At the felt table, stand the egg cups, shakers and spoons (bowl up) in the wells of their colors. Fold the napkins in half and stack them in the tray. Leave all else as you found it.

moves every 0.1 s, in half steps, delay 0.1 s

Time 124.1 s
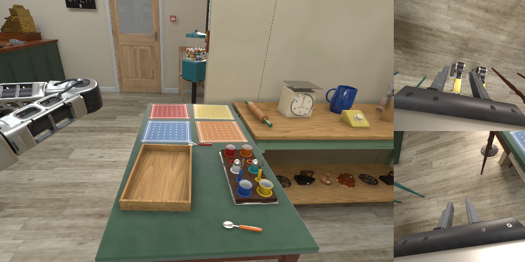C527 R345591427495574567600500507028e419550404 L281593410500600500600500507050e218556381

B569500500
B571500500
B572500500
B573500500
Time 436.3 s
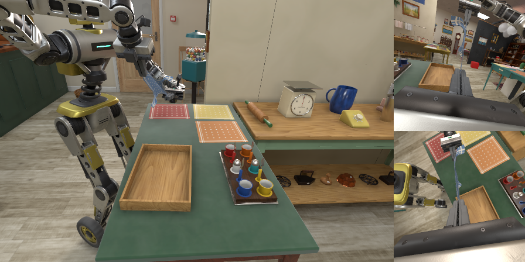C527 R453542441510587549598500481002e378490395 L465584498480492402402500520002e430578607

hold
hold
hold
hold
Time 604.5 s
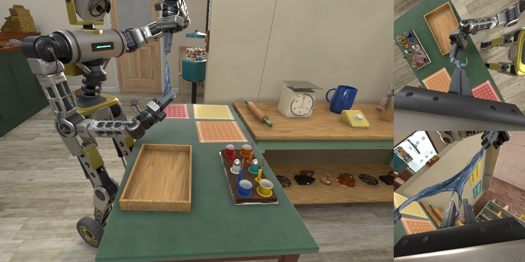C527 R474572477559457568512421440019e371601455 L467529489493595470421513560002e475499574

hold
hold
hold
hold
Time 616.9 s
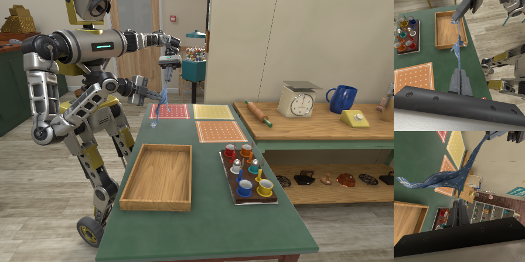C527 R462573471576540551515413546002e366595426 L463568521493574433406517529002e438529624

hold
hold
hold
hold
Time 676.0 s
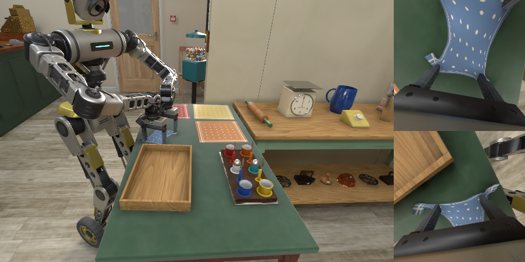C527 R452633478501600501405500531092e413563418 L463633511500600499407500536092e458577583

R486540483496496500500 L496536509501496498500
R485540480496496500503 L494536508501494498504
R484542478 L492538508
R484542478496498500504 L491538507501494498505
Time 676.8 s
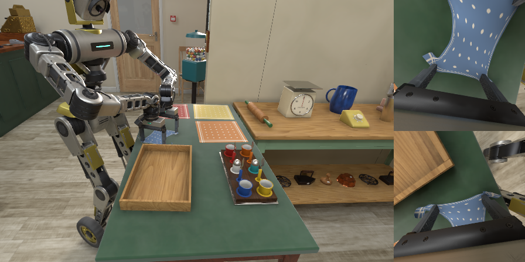C527 R450633476501600503404500528101e411562416 L462633511500600499405500531102e457577583

R483544475 L489538506501494498500
R483544475493496501503 L489538506500494500503
R483542475
R484542476 L491538507503496499500
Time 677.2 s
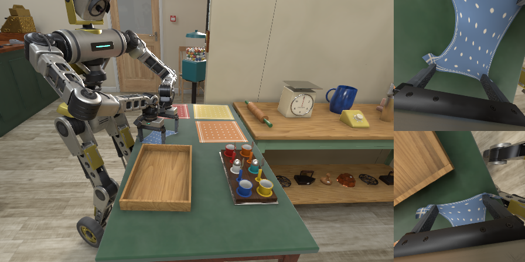C527 R449633475501600502404500527104e411562415 L461633511500600499404500528106e457578583

R484542476
hold
hold
hold
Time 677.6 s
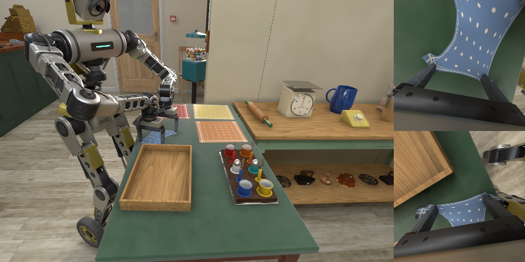C527 R449633475501600502404500526104e410562414 L461633511500600499404500527106e457578583

hold
hold
hold
hold
hold
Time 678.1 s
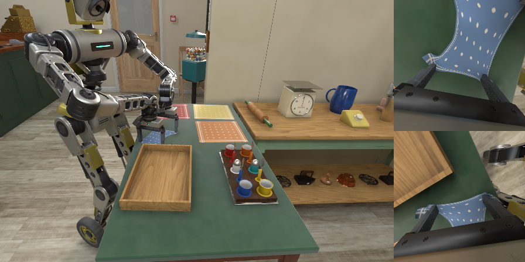C527 R449633475501600502404500526104e410562414 L461633511500600499404500527106e457578583

hold
hold
hold
hold
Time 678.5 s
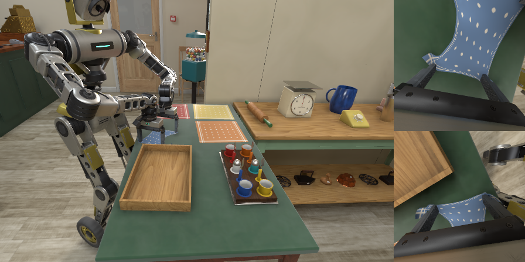C527 R449633475501600502404500526104e410562414 L461633511500600499404500527106e457578583

hold
hold
hold
hold
hold
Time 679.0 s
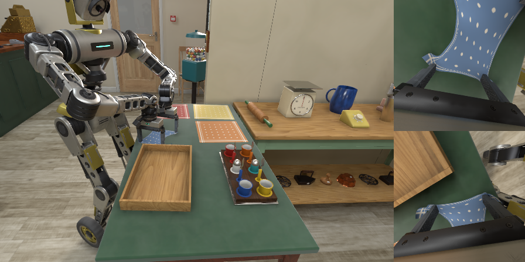C527 R449633475501600502404500526104e410562414 L461633511500600499404500527106e457578583

hold
hold
hold
hold
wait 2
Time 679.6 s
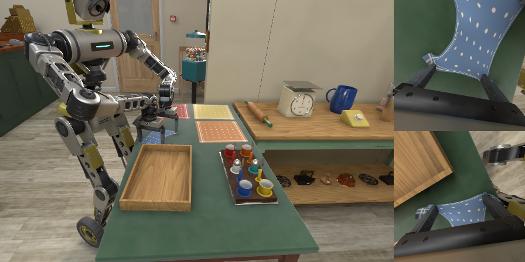C527 R449633475501600502404500526104e410562414 L461633511500600499404500527106e457578583

hold
hold
hold
hold
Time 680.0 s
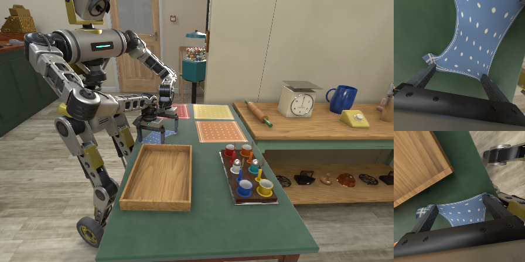C527 R449633475501600502404500526104e410562414 L461633511500600499404500527106e457578583

hold
hold
hold
hold
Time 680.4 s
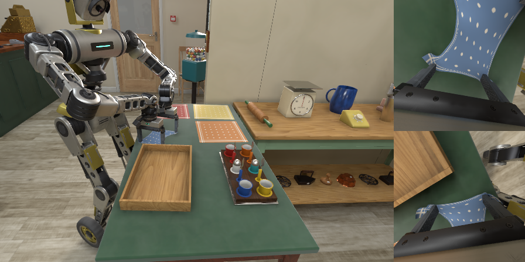C527 R449633475501600502404500526104e410562414 L461633511500600499404500527106e457578583

hold
hold
hold
hold
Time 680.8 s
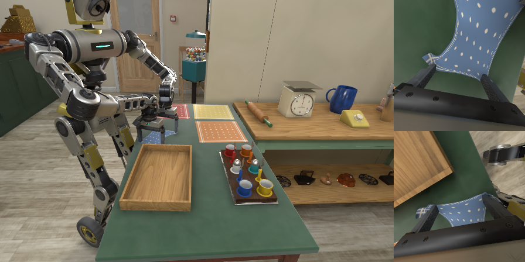C527 R448633475501600502404500526104e410562414 L461633511500600499404500527106e457578583

hold
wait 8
R489542480496498500490 L492538508501498498497
R490534483496498500490 L493530506
R493526486494498499505 L496522505503498499497
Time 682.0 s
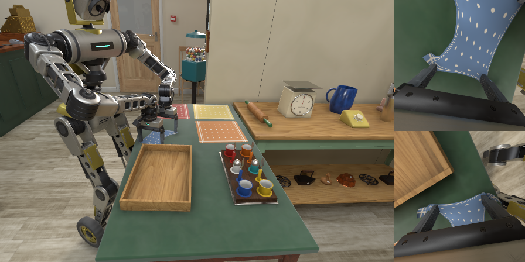C527 R448633474501600502404500526094e410562414 L461633511500600499404500527102e457578583

R497520492494498499507 L497516503
R498518499496500500497 L498514504501500498497
R500516504 L499512502
R505514509498500499497 L502512501
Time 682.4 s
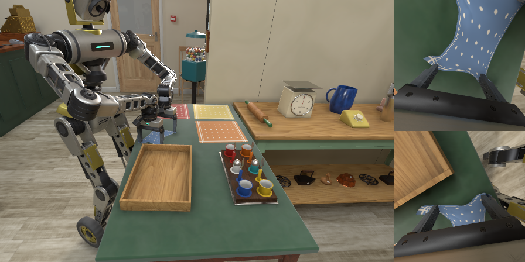C527 R448633474500600500404500527099e410562415 L460633511500600500404500527097e457578583

R505512513
R505512513501500498497 L503512499500502500497
R506512511
R507512509 L503512499
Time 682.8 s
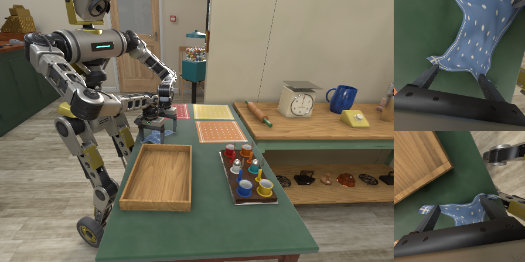C527 R449633476500600500404500527093e412562416 L460633511500600500404500527094e457578583

R510512511500496500500 L502512501500496500500
R513512510500492500500 L502512505500490500500
R518512510500488500500 L503512508500486500500
R520512509500484500500 L500512509501484498500
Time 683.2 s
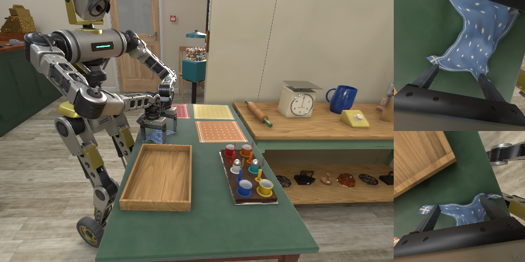C527 R451633478500600500403500523093e413562419 L461633511500600499403500523094e456578583

R522512510500482500500 L500510511501482498500
R522512510500482500500 L501510513500480500500
R522512510500482500500 L501512513500480500500
R522512510500480500500 L501512513503480499497
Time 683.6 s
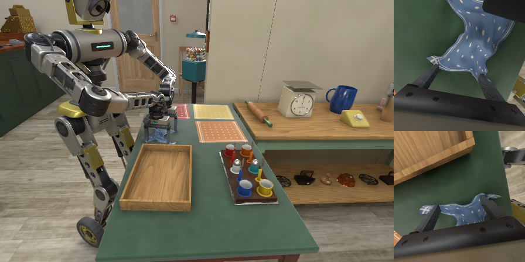C527 R456633480500600500401500511093e416562422 L461633513500600499401500510094e455578585

R524512510500480500500 L498510514503480499500
R526512509500480500500 L500510515500480500500
R526510511500480500500 L500510515500480500500
R524510510500480500500 L500512515503480499500
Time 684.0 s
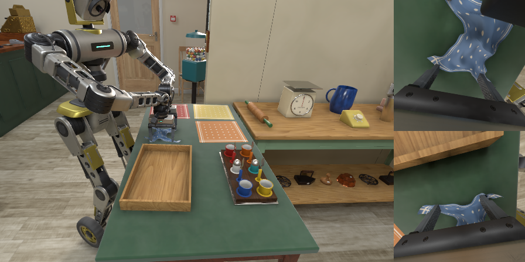C527 R461633482500600500400500496093e419561426 L461633515500600499400500496091e454578587

R524512510500480500500 L501512513503480499500
R522512510500480500497 L500512515502482501500
R522510510500482500509 L500510515502482501500
R520512509500484500500 L498510514503482499500
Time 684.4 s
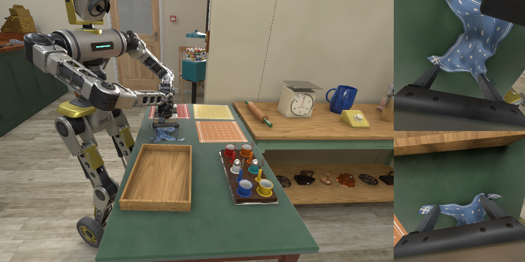C527 R465633484500600500402500482093e421560430 L461633517500600499402500482091e452578589

R518512508500484500500 L499510513502484501500
R517510507500486500500 L500512511502486501500
R511510505500490500500
hold
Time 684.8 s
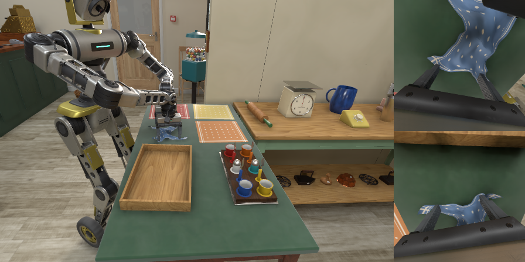C527 R469633486500600500404500472092e423559434 L461633519500600499404500472091e451578591

hold
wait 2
R503504499 L499504506
R501496498 L499498506
R501484498 L500486504
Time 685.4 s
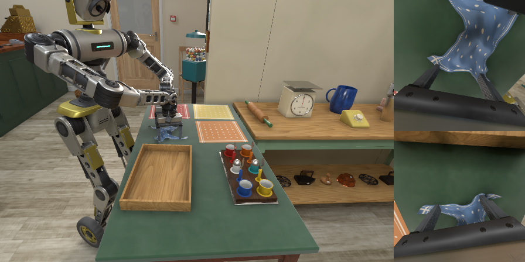C527 R469633486500600500404500471092e423559434 L461633519500600500404500472091e451578591

R501472498 L501472503
R502468496 L500466504
R500470496 L500468504
R499472497 L499472502
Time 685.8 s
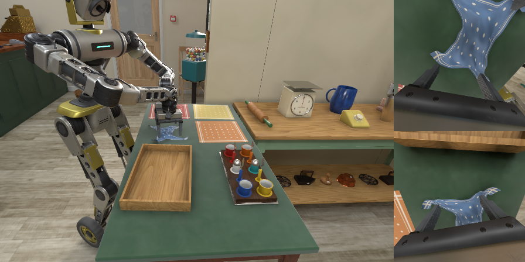C527 R469627485500600500404500471092e423557432 L461627520500600500404500471091e452577592

R501476498 L499478502
R501488498 L499488502
hold
hold
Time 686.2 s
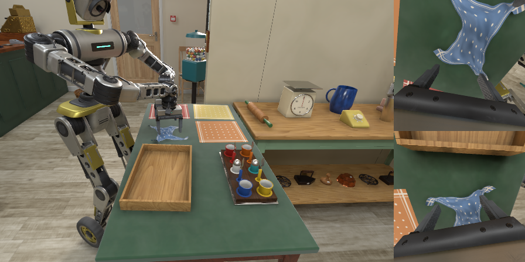C527 R469623485500600500404500471092e424555431 L460623520500600500404500471091e453576592

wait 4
R494500499503506499500 L504500500496506498500
R487500499506514501500 L509500500494514499500
R484500497508524501500 L514500502492522499500
R479500498510530502500 L520500500490528498497
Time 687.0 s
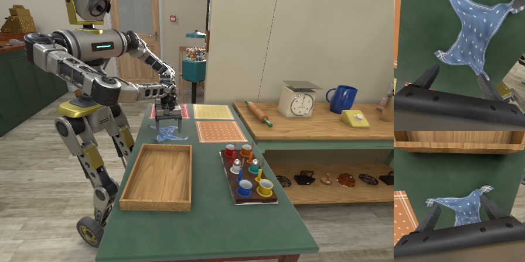C527 R468623485500600502403501476092e423555429 L461623520500600498403500476091e453575593

R477500499513532501500 L520500500487530499500
R477500499514532502503 L518498499486532498500
R478500501514532502500 L519500497487532499500
R477500503513532499500e476510470 L518500493487532501497
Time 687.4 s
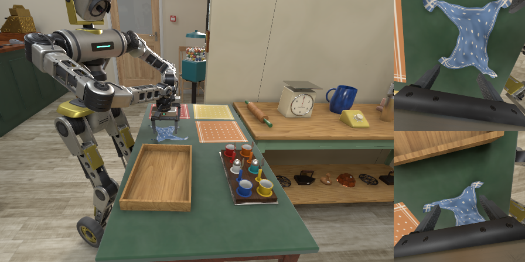C527 R463623484501599511400501499092e418558423 L465623520500599489400500498088e454570598

R478502506512534497500 L517500490486532503500
R477502508512534497500 L517500492488532502500
R478500510512532498500 L517500490488532502500
R481502509512532498500 L516502487488532503500
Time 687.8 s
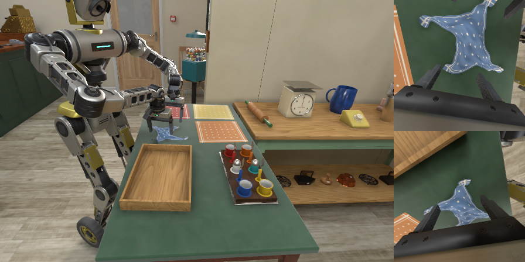C527 R458623486506598519403501524095e413561417 L469623519495598480402500522085e454567600

R482502512510534498500 L513502484490534502500
R482504516508534497503 L511502481492534503496
R486504518506534496500 L511504481494534504500
R486504518506536496500 L508504482495534502500
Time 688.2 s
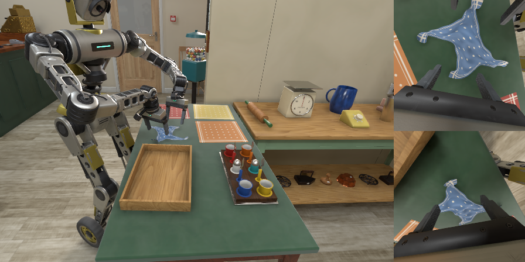C527 R454623488513596524412500547098e408566414 L472623515487596475411500546081e456567598

R490504518503536497500 L504504480497534501500
R494506519503534499500 L501506477499534502497
R498508521502534501500 L500508476500534500500
R498508521500536500500 L497508477500534500500
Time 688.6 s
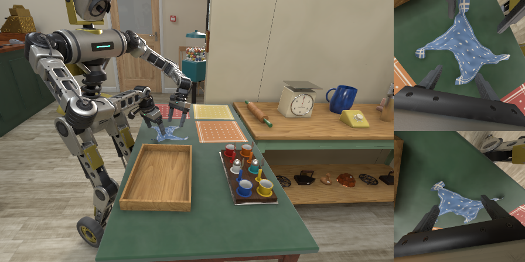C527 R452624492522595522427500569098e405571417 L473624511479595477426500567078e460569591

R500508520500536500500 L494508478500534500500
R503510519500536500503 L492508479500534500500
R506510516500536500500e506516531 L491510481500534500500
R508510517500534500500 L487512484500534500497
